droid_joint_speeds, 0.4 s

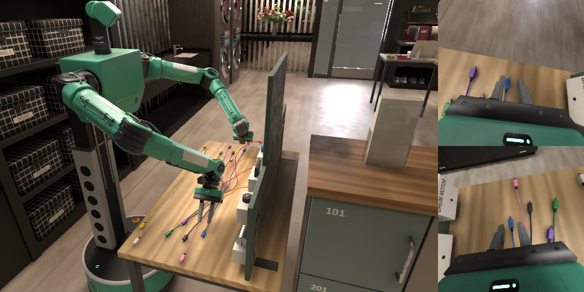R joints 79 26 -119 76 -115 88 -30, 632 -311 880, 1 -64 -77, -100 -3 1, 28. L joints 74 36 -111 75 55 -88 143, 636 411 880, 1 65 -76, 100 0 1, 28. Torso joints 780. Base. Camera 955 -1148 1649, -27 85 -45, 96 29 -1

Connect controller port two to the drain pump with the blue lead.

[-0.10, -0.02, -0.02, -0.15, -0.04, -0.11, -0.04, 0.75, -0.10, -0.04, -0.01, -0.06, -0.07, 0.08, 0.00, 0.75, 0.000, 0.000, 0.000, 0.000]
